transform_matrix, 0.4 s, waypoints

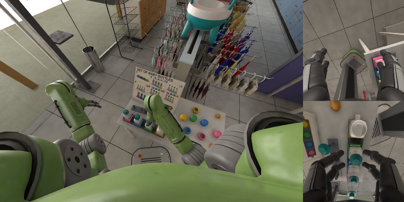R 334 -32 167, 0 0 -100, -92 38 0, 45, tips 19 -30 147, 18 31 146, -18 30 147, -18 -31 147. L 410 396 216, 0 0 -100, 67 -75 0, 126, tips 18 74 147, 18 -74 147, -18 -74 147, -18 74 147. Base. Camera 98 -4 849, 50 -4 -87, -8 -100 0
right matrix: -0.381 -0.924 0.001 0.334 -0.924 0.381 0.004 -0.032 -0.004 0.001 -1.000 0.167; gripper: 0.045; thumb: 0.019 -0.030 0.147; index: 0.018 0.031 0.146; middle: -0.018 0.030 0.147; ring: -0.018 -0.031 0.147
left matrix: 0.746 0.666 0.003 0.410 0.666 -0.746 0.001 0.396 0.003 0.002 -1.000 0.216; gripper: 0.126; thumb: 0.018 0.074 0.147; index: 0.018 -0.074 0.147; middle: -0.018 -0.074 0.147; ring: -0.018 0.074 0.147
base: 0.000 0.000 0.000

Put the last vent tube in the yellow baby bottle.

right matrix: -0.382 -0.924 -0.002 0.408 -0.924 0.382 0.000 -0.090 0.001 0.002 -1.000 0.165; gripper: 0.046
left matrix: 0.746 0.666 0.003 0.410 0.666 -0.746 0.000 0.396 0.003 0.002 -1.000 0.216
